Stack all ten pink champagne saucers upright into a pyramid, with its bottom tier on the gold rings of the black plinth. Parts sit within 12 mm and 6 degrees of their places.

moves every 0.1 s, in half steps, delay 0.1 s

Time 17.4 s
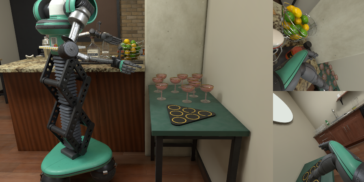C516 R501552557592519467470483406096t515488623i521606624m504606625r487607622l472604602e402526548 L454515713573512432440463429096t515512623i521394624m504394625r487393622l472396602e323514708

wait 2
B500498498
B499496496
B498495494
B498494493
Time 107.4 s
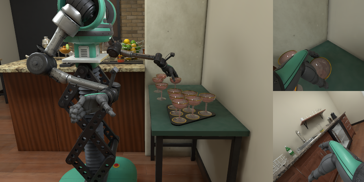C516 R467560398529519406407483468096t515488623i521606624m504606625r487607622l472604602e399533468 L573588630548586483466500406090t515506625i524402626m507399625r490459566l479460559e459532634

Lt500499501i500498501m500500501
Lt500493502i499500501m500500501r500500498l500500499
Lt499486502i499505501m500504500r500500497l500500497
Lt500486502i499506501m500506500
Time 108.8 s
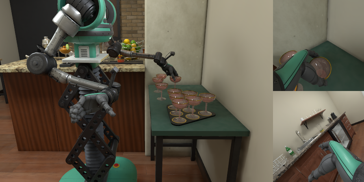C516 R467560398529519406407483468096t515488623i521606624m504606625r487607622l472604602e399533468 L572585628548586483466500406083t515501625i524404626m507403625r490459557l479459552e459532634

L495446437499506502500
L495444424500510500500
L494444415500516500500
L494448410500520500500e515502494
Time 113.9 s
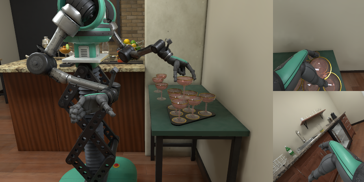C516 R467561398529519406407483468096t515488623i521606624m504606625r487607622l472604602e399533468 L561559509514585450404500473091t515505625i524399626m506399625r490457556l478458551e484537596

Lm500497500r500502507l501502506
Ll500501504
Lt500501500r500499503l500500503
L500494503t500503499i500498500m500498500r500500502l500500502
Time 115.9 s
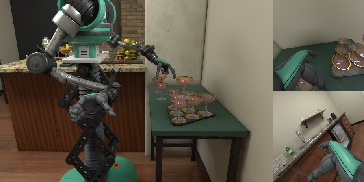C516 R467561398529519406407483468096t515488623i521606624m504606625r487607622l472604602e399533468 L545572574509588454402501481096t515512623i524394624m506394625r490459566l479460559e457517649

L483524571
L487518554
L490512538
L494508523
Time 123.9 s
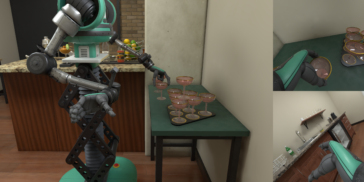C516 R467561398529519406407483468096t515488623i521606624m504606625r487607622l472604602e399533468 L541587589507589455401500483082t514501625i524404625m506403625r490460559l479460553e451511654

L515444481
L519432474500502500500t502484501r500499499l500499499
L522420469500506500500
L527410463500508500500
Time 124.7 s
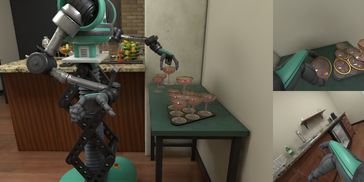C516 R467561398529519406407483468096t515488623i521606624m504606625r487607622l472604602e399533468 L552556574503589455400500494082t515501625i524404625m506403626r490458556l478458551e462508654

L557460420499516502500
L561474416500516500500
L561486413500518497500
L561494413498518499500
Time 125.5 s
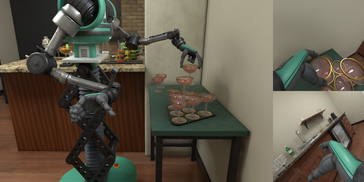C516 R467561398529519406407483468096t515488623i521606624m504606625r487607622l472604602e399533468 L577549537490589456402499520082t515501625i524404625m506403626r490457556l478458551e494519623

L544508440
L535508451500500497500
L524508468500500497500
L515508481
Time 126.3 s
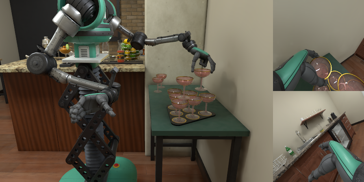C516 R467561398529519406407483468096t515488623i521606624m504606625r487607622l472604602e399533468 L587552522489589456403500524082t515501625i524404625m506403626r490457556l478458551e504516604

L493502499
L485508496
L482514493
L481516492
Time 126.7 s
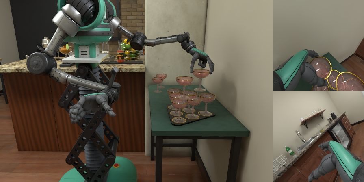C516 R467561398529519406407483468096t515488623i521606624m504606625r487607622l472604602e399533468 L585553522489589456403500523082t515501625i524404625m506403626r490457556l478458551e503517605

L484520495
L488520496e496504505
L491518498499500502500
L496514499
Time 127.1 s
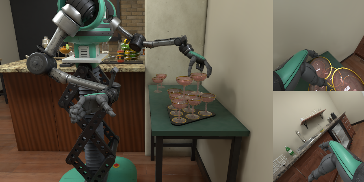C516 R467561398529519406407483468096t515488623i521606624m504606625r487607622l472604602e399533468 L582557521489589456403500523082t515501625i524404625m506403626r490457556l478458551e501519606

L498510499
L498506499
hold
hold
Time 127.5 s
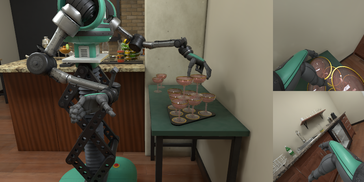C516 R467561398529519406407483468096t515488623i521606624m504606625r487607622l472604602e399533468 L582560520489589455403499523082t515501625i524404625m506403626r490457556l478458551e501520605

hold
Lt500492501i500504501m500504500
L502498501t499500500i500500501m500500501
Lt500501500i500499500m500499500
Lt500501500i500499500m500498500
Lt500502501i500498500m500498500
Lt500502500i500497500m500497500
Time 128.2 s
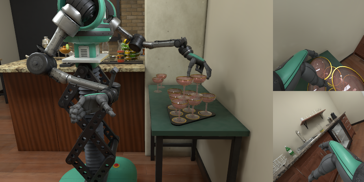C516 R467561398529519406407483468096t515488623i521606624m504606625r487607622l472604602e399533468 L582559521489589455403499523087t515503625i524402626m506401626r490457556l478458551e501520606

Lt500505499i500494499m500495500r500500503l500502503
L498498499t500504499r500501504l500501503
L500490500t500505499i500496499m500495500r501503505l501502505
L497480503t500504499r500502505l500500503
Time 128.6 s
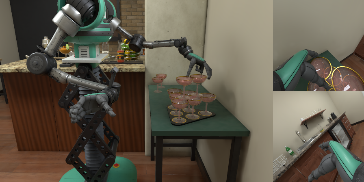C516 R467561398529519406407483468096t515488623i521606624m504606625r487607622l472604602e399533468 L582559520489589455403499523096t515509624i524396625m506396626r490458559l478459554e501520605

L496466512m500498499r500501505l500500503
L490460525r500499503l500500502
L482462547500498500500r500500502
L473472568500494500500r500500502l501500501
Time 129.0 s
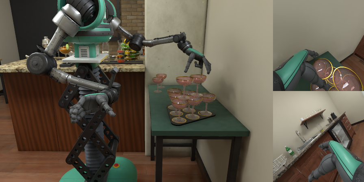C516 R467561398529519406407483468096t515488623i521606624m504606625r487607622l472604602e399533468 L580552524489589455403500523096t515512623i524394624m506394625r490460565l478460557e501519609

L466488586500484500500
L463502593500476500500l500500501
L464510589502470501500l500501501
L467514579502466501500
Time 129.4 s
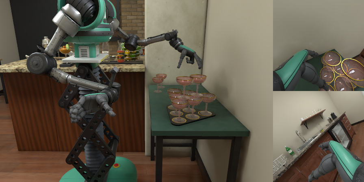C516 R467561398529519406407483468096t515488623i521606624m504606625r487607622l472604602e399533468 L573550543496589454400500509096t515512623i524394624m506394625r490460566l478460558e492520624

L470518568500464500500e449502546
L474520561500464500500l501500501
L475518559500464500500
L476520558499464502500
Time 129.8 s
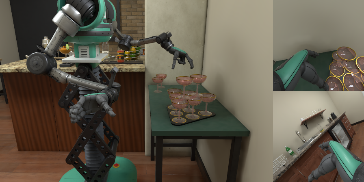C516 R467561398529519406407483468096t515488623i521606624m504606625r487607622l472604602e399533468 L567553558508589455402500482096t515512623i524394624m506394625r490460566l479461559e480521635

L475520557502464501500
L475520557502464501500
L475518557500464500500
L475520557500464500500
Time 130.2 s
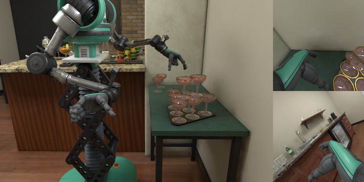C516 R467561398529519406407483468096t515488623i521606624m504606625r487607622l472604602e400533468 L562558571520589459410500456096t515512623i524394624m506394625r490460566l479461560e471522640

L475518557502464501500e470498514
L476518558502464501500e474498513
L477520556500462500500e474500510
L476520555500464500500
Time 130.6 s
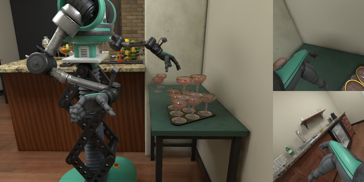C516 R467561398529519406407483468096t515488623i521606624m504606625r487607622l472604602e399533468 L558562584531589466426500433096t515512623i524394624m506394625r490460566l479461560e464522643

L476518555502464501500
L475518557502464501500
L476518555501464498500
L477518556501464498500
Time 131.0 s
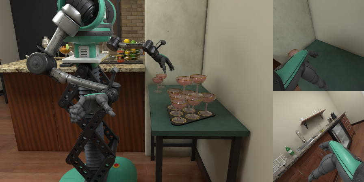C516 R467561398529519406407483468096t515488623i521606624m504606625r487607622l472604602e399533468 L553565596539589475447500415096t515512623i524394624m506394625r490460566l479461560e458522645

L477520556502464501500
L476520558502464501500e489502501
L474520564500462500500e485496506
L472522570500464500500e481494508
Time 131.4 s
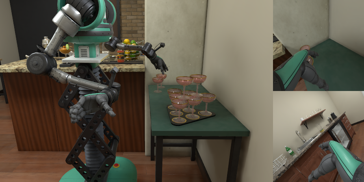C516 R467561398529519406407483468096t515488623i521606624m504606625r487607622l472604602e399533468 L548570610545589487472500404096t515512623i524394624m506394625r490460566l479461560e454523645

L471524574500470500500e476486514
L469526576502474501500e475480518
L473520568502482501500
L479516555500490500500
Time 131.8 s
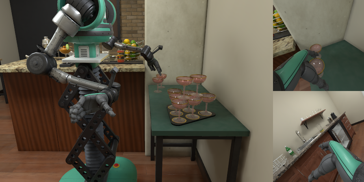C516 R467560398529519406407483468096t515488623i521606624m504606625r487607622l472604602e399533468 L542575626546589497494500400096t515512623i524394624m506394625r490460566l479461560e449520648

L484512541
L490508528
hold
L500500503
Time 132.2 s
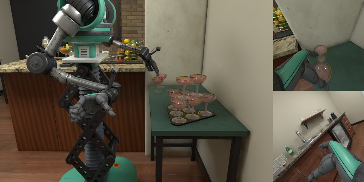C516 R467561398529519406407483468096t515488623i521606624m504606625r487607622l472604602e400533468 L539577634546589498496500400096t515512623i524394624m506394625r490460566l479461560e445515652

L500498500
hold
L498502499
L501510498
L503520497
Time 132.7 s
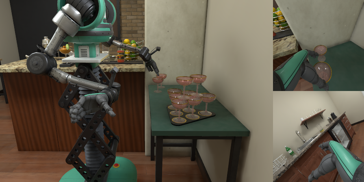C516 R467561398529519406407483468096t515488623i521606624m504606625r487607622l472604602e400533468 L539578634546589498496500400096t515512623i524394624m506394625r490460566l479461560e445515652

L501530498
L501536498
L501532498
L500526497t500498501i499506501m500504500
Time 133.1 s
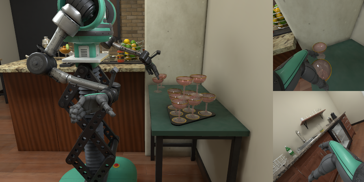C516 R467561398529519406407483468096t515488623i521606624m504606625r487607622l472604602e400533468 L539584634546589498496500400096t515512623i524394624m506394625r490460566l479461560e445518649

L498520499t500492501i499511501m500509500
L500514500t500489501i500514500m500513500
Lt500488500i500503500m500512500
L500502500t500497501m500499501r500500499l500500499
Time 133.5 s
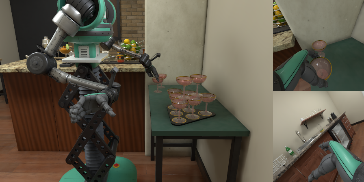C516 R467561398529519406407483468096t515488623i521606624m504606625r487607622l472604602e400533468 L539588634546589498497500400084t515504624i524405625m506404625r490460566l479461560e445521648

Lt500492503i499503502m500500501r500500497l500500498
Lt500486503i499509502m500504501l500500497
Lm500506500r500500497
Lm500506500r500500497l501500498
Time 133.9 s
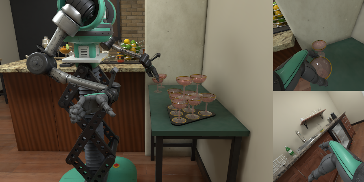C516 R467561398529519406407483468096t515488623i521606624m504606625r487607622l472604602e400533468 L539588634546589498496500400084t516502625i524403626m506403626r490460563l479460557e445521647

Li499509501r500500497l501499498
Lt499487501r500500497l501499498
L500500500r500500497l500500498
L500496500
L501490496r500499497l500500498
L503480487e507496503
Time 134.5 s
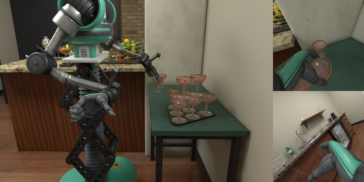C516 R467561398529519406407483468096t515488623i521606624m504606625r487607622l472604602e400533468 L539588634546589498496500400083t515502625i524404626m506404626r490460559l479460554e445521648

L506470477
L509464461500502500500t501487502r499499499l500499499
L513458446500504500500
L516454433500508500500
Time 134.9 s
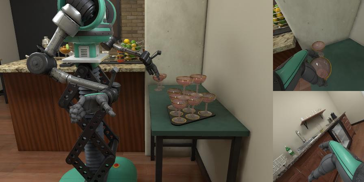C516 R467561398529519406407483468096t515488623i521606624m504606625r487607622l472604602e400533468 L540583629546589498496500400083t514502625i524404626m506404626r490459557l479459552e447521647

L518450421500512500500t502487501r500498499l500499499
L518450414500520500500e532516482
L521452411500526500500e534512484
L521454411500530500500e532512482
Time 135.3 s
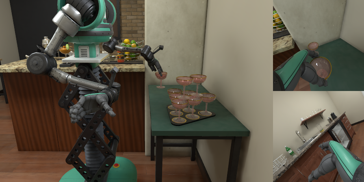C516 R467561398529519406407483468096t515488623i521606624m504606625r487607622l472604602e399533468 L543572612546589494487500401083t515502625i524404626m506404626r490457556l478458551e452526643

L521454411500532500500
L521454411499534502500
L521454411499534502500
L521456411498532499500
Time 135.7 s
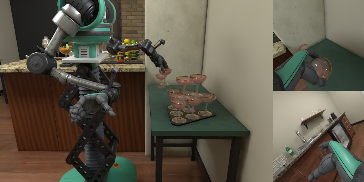C516 R467561398529519406407483468096t515488623i521606624m504606625r487607622l472604602e400533468 L548562592542589484464500407083t515502625i524404626m506404626r490457556l478458551e460529638

L522460410498532499500e545508470
L523460408500532500500e551506466
L523462408500532500500e550506461
L522466407497532500500e548506457
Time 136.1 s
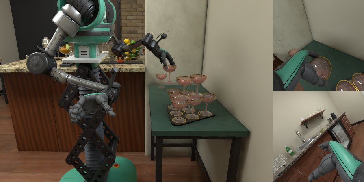C516 R467561398529519406407483468096t515488623i521606624m504606625r487607622l472604602e400533468 L552553572537589474442500418083t515502625i524404626m506404626r490457556l478458551e470531630

L522472407497528500500e548506451
L519486410500522500500e543506447
L519496417500516500500e536504447
L516506430498510499500
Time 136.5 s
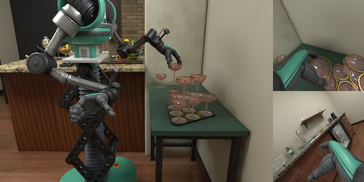C516 R467561398529519406407483468096t515488623i521606624m504606625r487607622l472604602e399533468 L556548551531589467427500432083t515502625i524404626m506404626r490457556l478458551e480532619

L512512448498506499500
L508514465
L504512480
L500508490
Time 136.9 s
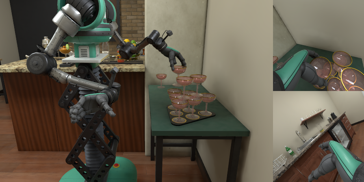C516 R467561398529519406407483468096t515488623i521606624m504606625r487607622l472604602e399533468 L559550539529589465423500436083t515502625i524404626m506404626r490457556l478458551e484534610

hold
hold
hold
L504504495
L506508489500502500500
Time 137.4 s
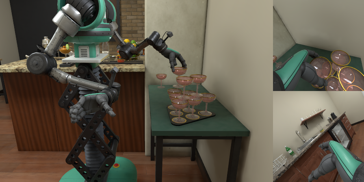C516 R467561398529519406407483468096t515488623i521606624m504606625r487607622l472604602e399533468 L559552538529589465423500436083t515502625i524404626m506404626r490457556l478458551e484534609

L508512484501502498500
L508516481501502498500
L507520485
L504520488
